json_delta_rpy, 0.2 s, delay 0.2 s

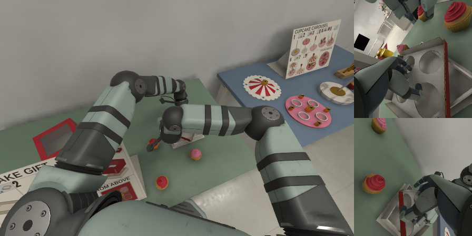R 419 146 106, 14 -7 -99, 79 61 7, 40, tips 13 4 97, 12 75 98, 5 37 66, -9 33 59. L 506 83 37, 1 0 -100, 81 59 1, 25, tips 13 -13 91, 14 -66 90, 5 -37 56, -9 -35 50. Base. Head 14 55. Camera 126 20 656, 55 14 -82, 24 -97 0

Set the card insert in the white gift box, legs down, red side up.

{"right": {"position": {"x": 2.1, "y": -19.7, "z": 19.4}, "rotation": {"roll": 7.9, "pitch": 1.8, "yaw": 1.4}}, "left": {"position": {"x": 19.4, "y": 10.6, "z": 31.4}, "rotation": {"roll": -5.3, "pitch": 0.3, "yaw": 2.9}, "grip": 0.13}}
